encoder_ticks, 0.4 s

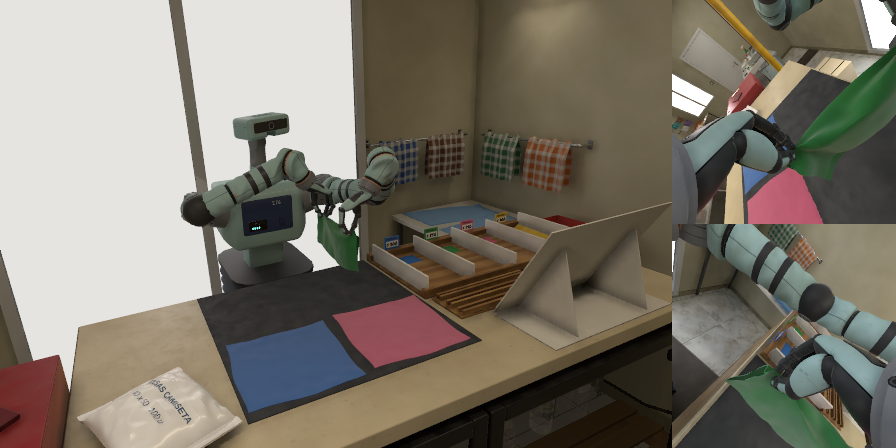R joints 103 34 -53 96 131 -88 24, 381 93 187, 0 0 -100, 0 100 0, 1, tips 13 35 103, 18 48 104, 3 48 104. L joints 95 36 -37 52 142 -122 -6, 576 93 188, 0 0 -100, 0 100 0, 0, tips 13 -38 102, 19 -48 105, 3 -48 103. Torso joints 264. Base. Camera 1625 -438 589, -86 40 -31, 43 90 -5
3223,2430,1445,3138,3536,1052,2322,1,13,35,103,18,48,104,3,48,104,3131,2458,1629,2642,3668,665,1978,0,13,-38,102,19,-48,105,3,-48,103,264,0,0,2048

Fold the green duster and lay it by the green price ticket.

3226,2421,1442,3127,3534,1051,2321,0,14,46,99,17,41,102,4,44,103,3128,2461,1631,2638,3671,663,1973,0,14,-48,98,18,-39,102,3,-46,103,264,3,16,2048
